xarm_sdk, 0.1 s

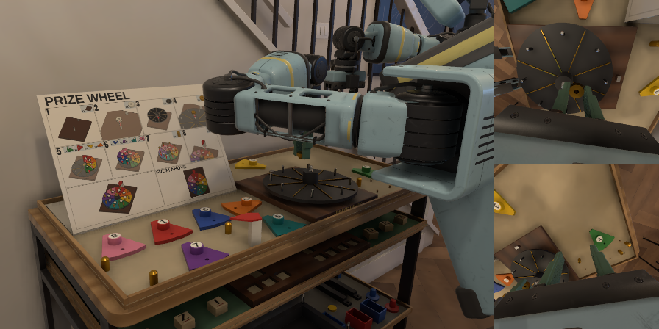R 519 -140 191, 0 0 -100, -26 -97 0, 50. L 459 87 121, 1 1 -100, 98 -21 1, 25. Base. Camera -234 851 408, 73 -61 -30, -64 -77 2
right.set_servo_cartesian([519.1, -140.0, 191.3, 179.9, 0.2, -15.2])
right.set_gripper_position(388)
left.set_servo_cartesian([459.3, 86.7, 121.0, 179.6, -0.4, 78.2])
left.set_gripper_position(197)
base.move(0.0, 0.0, 0.0)

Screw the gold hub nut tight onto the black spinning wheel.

right.set_servo_cartesian([519.2, -140.1, 189.6, 179.8, 0.3, -15.2])
left.set_servo_cartesian([434.9, 80.8, 118.0, 180.4, 0.2, 75.7])
left.set_gripper_position(103)
base.move(-0.1, -0.1, 0.0)
